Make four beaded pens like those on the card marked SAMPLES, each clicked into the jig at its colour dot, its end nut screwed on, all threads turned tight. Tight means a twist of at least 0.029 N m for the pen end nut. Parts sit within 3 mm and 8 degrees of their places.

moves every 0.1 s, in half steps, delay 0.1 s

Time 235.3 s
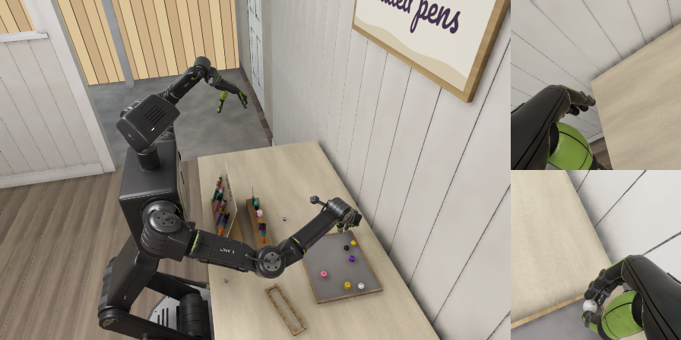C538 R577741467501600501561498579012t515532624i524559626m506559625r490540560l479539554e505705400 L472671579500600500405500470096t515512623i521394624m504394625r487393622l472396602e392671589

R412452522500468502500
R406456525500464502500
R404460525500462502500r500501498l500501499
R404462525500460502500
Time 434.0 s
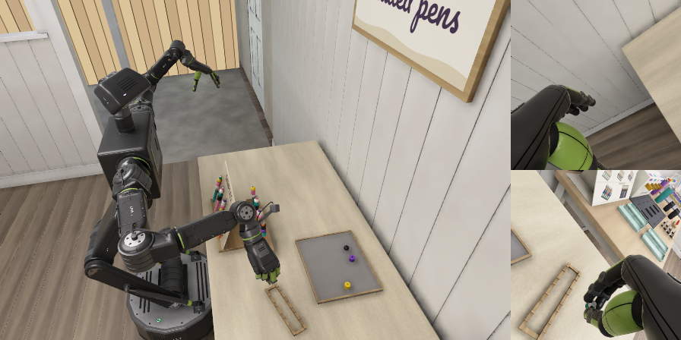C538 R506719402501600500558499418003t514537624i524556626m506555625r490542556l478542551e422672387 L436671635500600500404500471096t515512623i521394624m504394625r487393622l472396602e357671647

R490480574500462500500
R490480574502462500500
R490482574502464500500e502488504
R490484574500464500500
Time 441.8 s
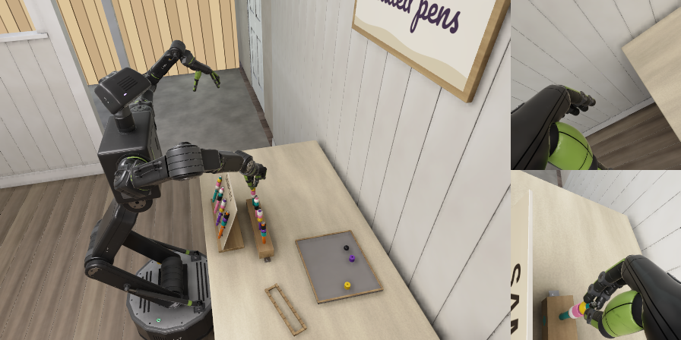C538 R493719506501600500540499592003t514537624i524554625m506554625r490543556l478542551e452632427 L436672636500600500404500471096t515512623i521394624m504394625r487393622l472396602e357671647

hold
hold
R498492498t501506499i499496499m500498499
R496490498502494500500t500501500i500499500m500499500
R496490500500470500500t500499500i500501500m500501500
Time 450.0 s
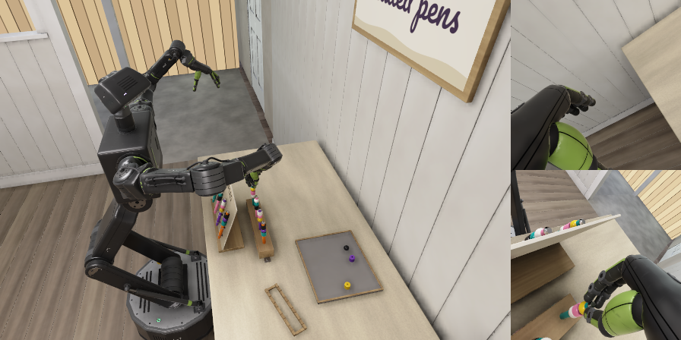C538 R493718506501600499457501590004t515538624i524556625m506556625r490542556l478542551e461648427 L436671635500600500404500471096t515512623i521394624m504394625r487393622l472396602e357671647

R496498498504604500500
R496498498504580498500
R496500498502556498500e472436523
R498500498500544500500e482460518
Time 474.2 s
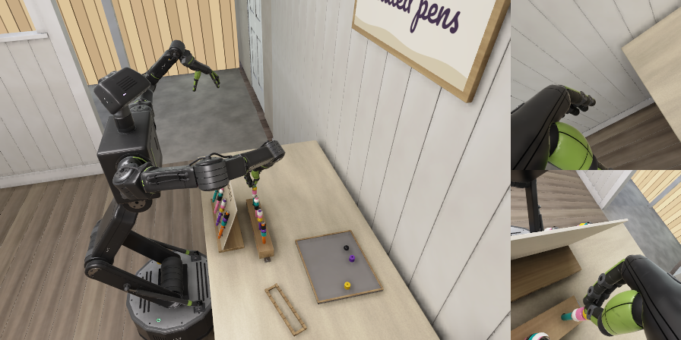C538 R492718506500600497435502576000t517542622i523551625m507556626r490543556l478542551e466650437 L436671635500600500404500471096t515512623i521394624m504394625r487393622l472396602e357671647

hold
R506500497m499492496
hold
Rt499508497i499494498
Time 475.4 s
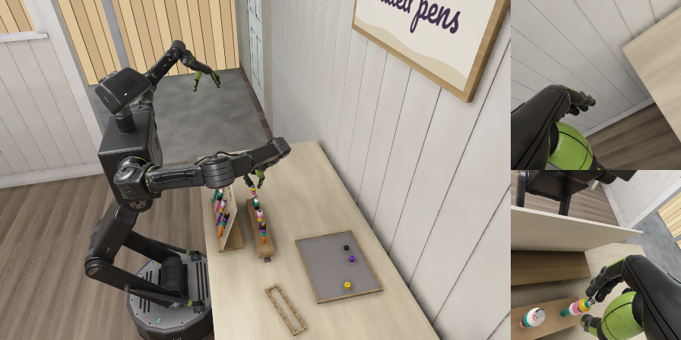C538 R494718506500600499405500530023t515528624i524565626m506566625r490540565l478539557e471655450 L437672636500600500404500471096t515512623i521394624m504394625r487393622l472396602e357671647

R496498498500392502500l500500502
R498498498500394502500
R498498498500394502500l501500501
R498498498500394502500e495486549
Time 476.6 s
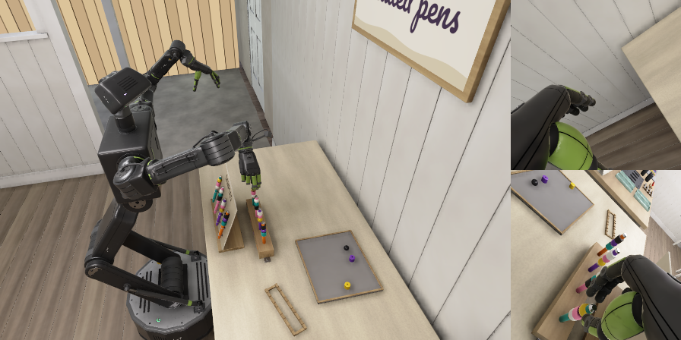C538 R494718507498600498537499407022t515528624i524565626m506565625r490540566l479539559e469646463 L436672636500600500404500471096t515512623i521394624m504394625r487393622l472396602e357671647

R498498498502412502500
R498496498502430502500
R498498498502460502500
hold
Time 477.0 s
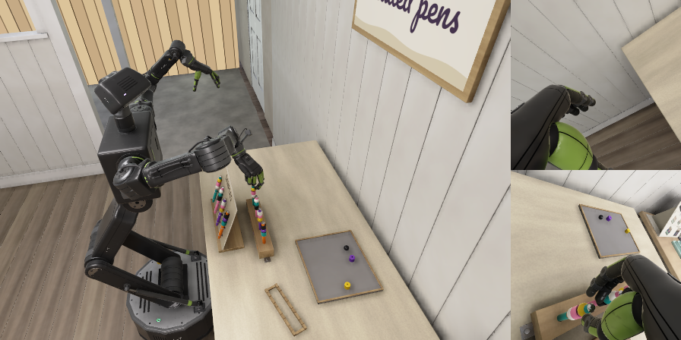C538 R493718506497600497583501444022t515528624i524565626m506565625r490540566l479539559e467643451 L436671635500600500404500471096t515512623i521394624m504394625r487393622l472396602e357671647

hold
R496496498t500504500i500494499m500495500
R492496497
Rt500504500i500494500m500495500
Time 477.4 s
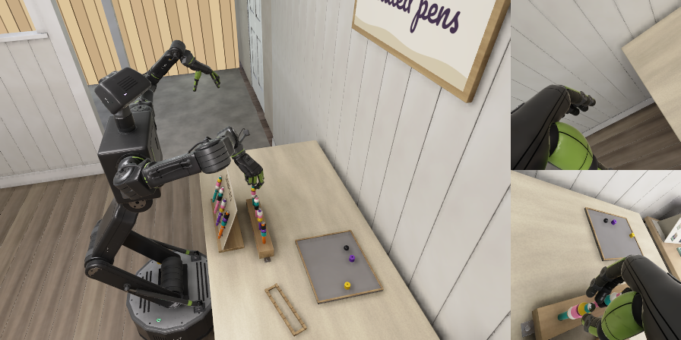C538 R493718507497600497584501446018t515530624i524562625m506563625r490540566l479539559e467643450 L436672636500600500404500471096t515512623i521394624m504394625r487393622l472396602e357671647

R496498496500506500500t500504500i500496500m500495500
R498500498498528498500t500504500i500496500m500495500
R500502500498554498500t500504500i500495500m500495500e508502549
R500500500498578498500t500504500i500495500m500495500
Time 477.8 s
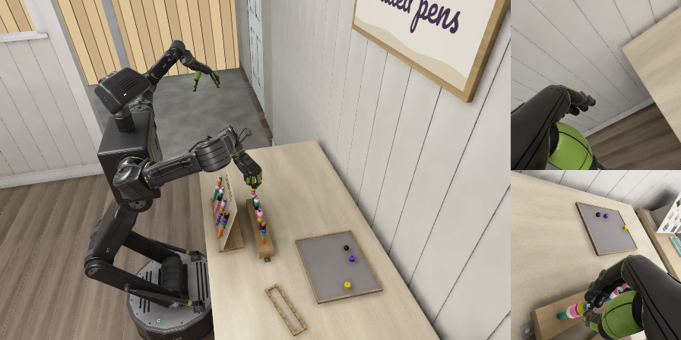C538 R492718507497600497576500434008t515534624i524557625m506557625r490540566l479539559e467643452 L436671635500600500404500471096t515512623i521394624m504394625r487393622l472396602e357671647

R500500500496594496500t501500500i500498500m500499500
R500500498496600496500t502506498i499499499m500497498r500500499
R500500496496602496500t502512496i499497498m499495497r500500497l500500498
R500500496498602496500t502516494i499495497m499493496
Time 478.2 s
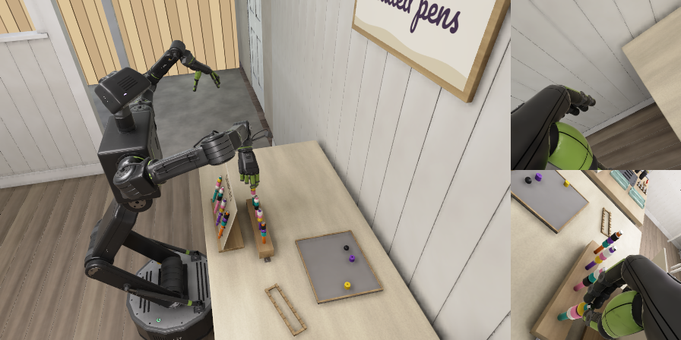C538 R493718507497600497515497401006t515535624i524555625m507556626r490540566l479539559e469647464 L436672636500600500404500471096t515512623i521394624m504394625r487393622l472396602e357671647

R500498498498602496500t502514496r500500497l501500497e507526525
R500498498498600496500t503513496i498494498m500492496r500500497
R500498496496600496500r500500497l501501498
R499498494496600498500t504512496i498494498r500500497l500500498
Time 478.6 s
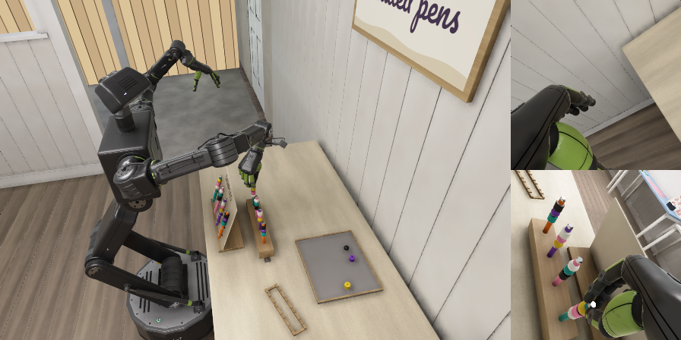C538 R493719507497600497443496418002t513538624i524555625m506555625r490540562l479539556e471653469 L436671636500600500404500471096t515512623i521394624m504394625r487393622l472396602e357671647

R500498496498602496500r500500497l500500498
R500498496498602496500e501506458
R499498494498602496500t505512496r500501497l500501498
R499498494496602496500
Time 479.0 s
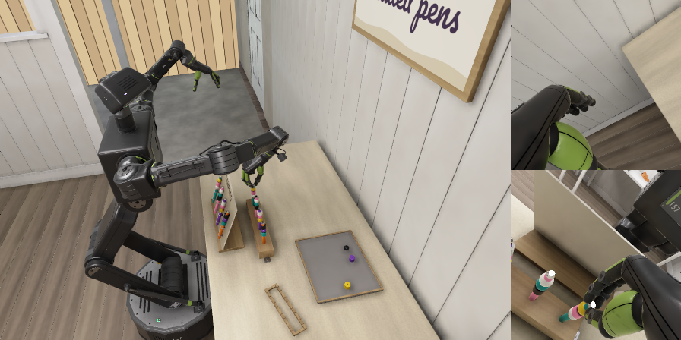C538 R493718507497600497402496480003t513537624i524555625m507555625r490540559l479540554e472657464 L436672636500600500404500471096t515512623i521394624m504394625r487393622l472396602e357671647

R498498496498598496500
R498498496498588496500r500501499l500501498
R497498494498570496500
R498498496500540498500
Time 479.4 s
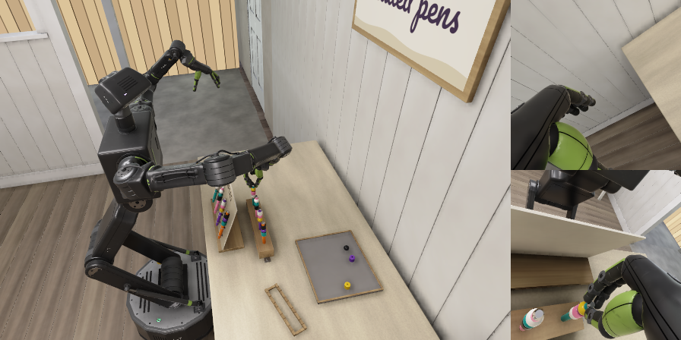C538 R493718506496600497412498547003t513537624i524555625m507555625r490541557l478541552e471655448 L436671635500600500404500471096t515512623i521394624m504394625r487393622l472396602e357671647

Rt505512496i498492497r499501499
hold
hold
Rt505512496r500502499
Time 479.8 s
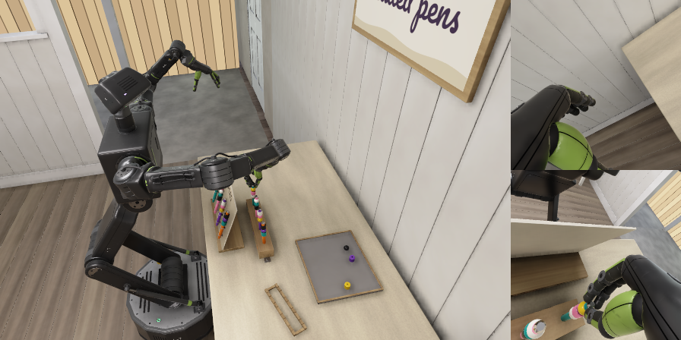C538 R493718506496600497418498557003t514537624i524555625m507554625r490542556l478541551e469655443 L436672636500600500404500471096t515512623i521394624m504394625r487393622l472396602e357671647

Rt504509497i498494498m499495498r500501500
Rt501503499i499498499m500498499
R498496496t500499500i500501500m500501500r500499500e498492504
Rt500497500i500503500m501504500r500499500
Rt500495500i500505500m500506500
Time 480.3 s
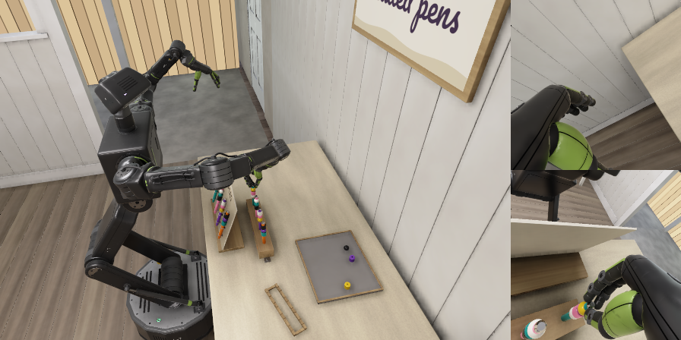C538 R493718506496600498418498557005t513536624i524556625m507555625r490542556l478542551e469654443 L436672635500600500404500471096t515512623i521394624m504394625r487393622l472396602e357671647

Rt501490500i501511500m500513500r500499504l500499503
Rt501492500i500510500m500510500
R500496498t501497500i499505500m500505500r500499507l501498506
R500488498t501489500i499511500m500511500r500499505l500499503
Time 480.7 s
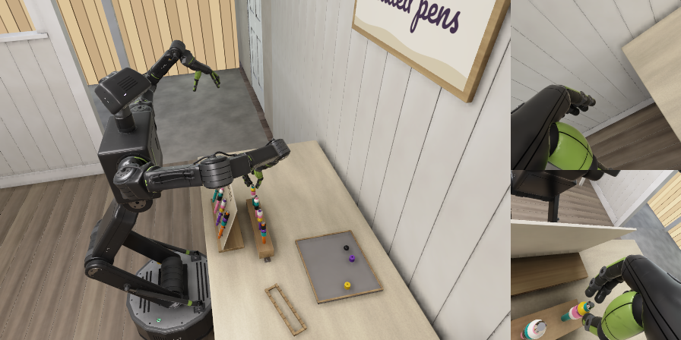C538 R493718506496600497418499557023t514528624i525566625m507566625r490541559l478541553e469653444 L436671636500600500404500471096t515512623i521394624m504394625r487393622l472396602e357671647

R498474498r500499504
R498448498r500500502l500500502
R498424498r500500502
R498410498
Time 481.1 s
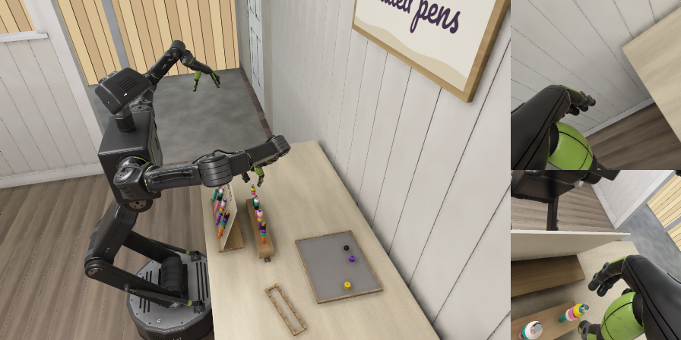C538 R493712506496600497417498556043t515518624i524576625m507576625r490540564l478539556e468651443 L436672636500600500404500471096t515512623i521394624m504394625r487393622l472396602e357671647

R498412496l500500502
R498432496r500500501
R500456498
R500480498l501500501
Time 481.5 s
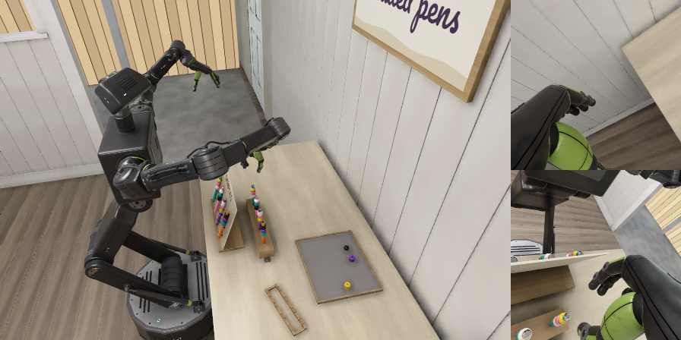C538 R493695506497600498417499556045t515517624i524577625m507577625r490540566l478539559e466644444 L436671636500600500404500471096t515512623i521394624m504394625r487393622l472396602e357671647

hold
hold
hold
hold
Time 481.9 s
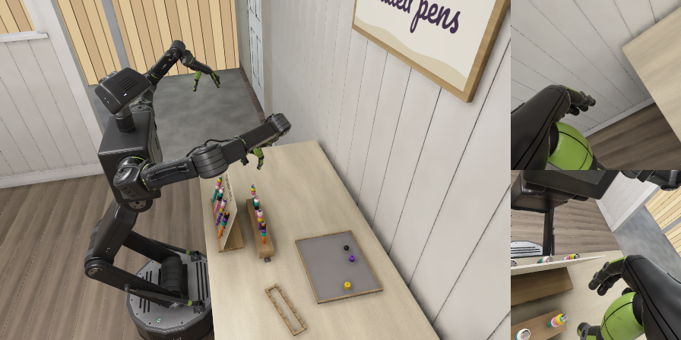C538 R493693506496600497417499556045t515517624i524577625m507577625r490540566l479539560e466643444 L436672636500600500404500471096t515512623i521394624m504394625r487393622l472396602e357671647

hold
hold
hold
hold
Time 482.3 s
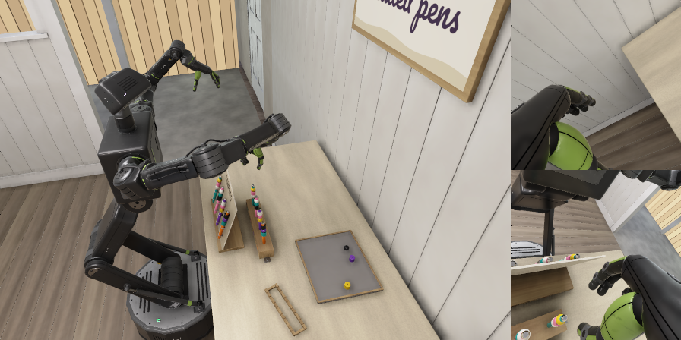C538 R493693506496600497417499556045t515517624i524577625m507577625r490540566l479539560e466643444 L436672636500600500404500471096t515512623i521394624m504394625r487393622l472396602e357671647

hold
hold
hold
hold
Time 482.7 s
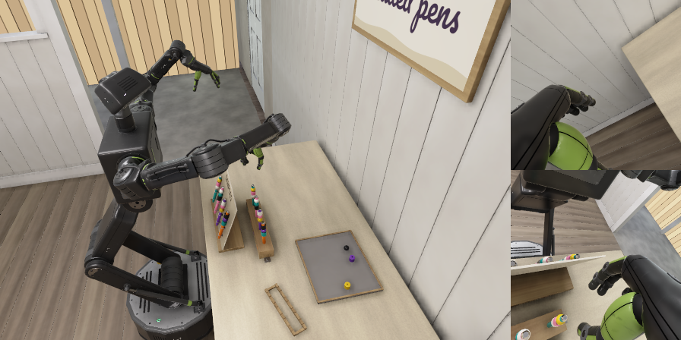C538 R493693506496600497417499556045t515517624i524577625m507577625r490540566l479539560e466643444 L436672636500600500404500471096t515512623i521394624m504394625r487393622l472396602e357671647

done
